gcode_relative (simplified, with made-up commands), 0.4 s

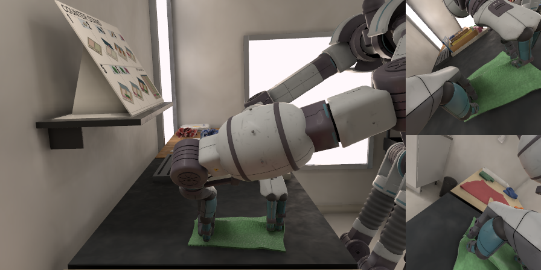R 472 385 29, 0 1 -100, 0 100 1, 1, tips 22 36 153, 31 57 153, 7 57 153. L 655 420 28, 1 -1 -100, 1 100 -1, 8, tips 22 -45 152, 30 -73 154, 6 -74 154. Base. Camera 597 1208 434, 7 -98 -18, -100 -7 -4

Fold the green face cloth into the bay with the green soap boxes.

T1 G91 G1 X0.0 Y0.0 Z0.0 A0.0 B0.0 C0.0 S0.0
T2 G91 G1 X0.2 Y0.1 Z-4.5 A0.0 B0.0 C0.0 S12.8
